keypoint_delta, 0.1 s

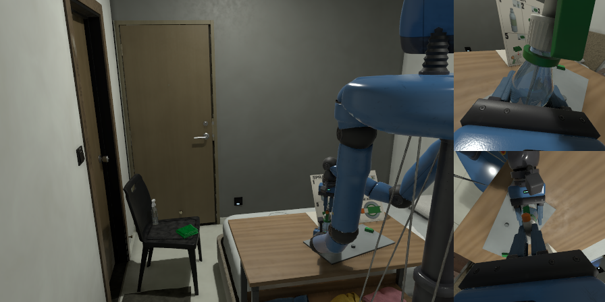R 476 705 1452, 0 100 0, -92 0 39, 13. L 491 838 1481, 46 18 87, 88 0 -47, 57. Base. Camera 1735, -1 27 96, 100 2 0

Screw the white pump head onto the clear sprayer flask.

R500501500487501492513501509 L505499497479501515495500498
